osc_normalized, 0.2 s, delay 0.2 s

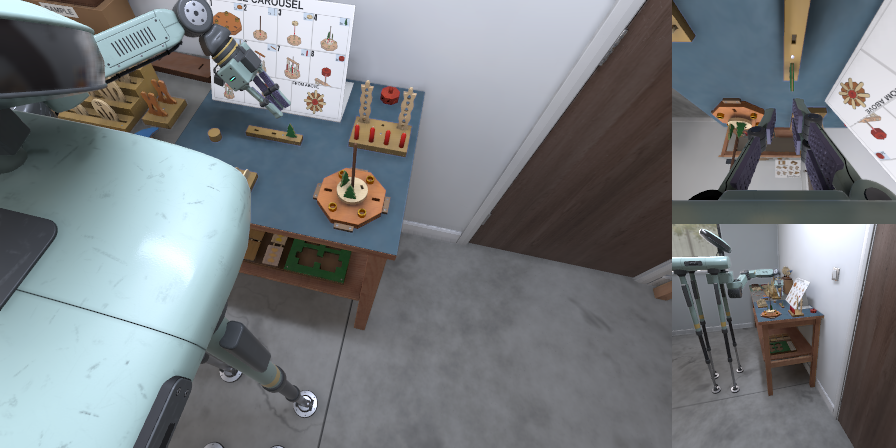R 656 -6 972, 0 -61 -79, 100 1 0, 21. Base. Camera 40 -304 1541, 50 12 -86, 24 -97 0

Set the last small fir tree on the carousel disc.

[0.000, 0.000, 0.000, 0.000, 0.000, 0.000, 0.65, 0.050, 0.044, 0.000]
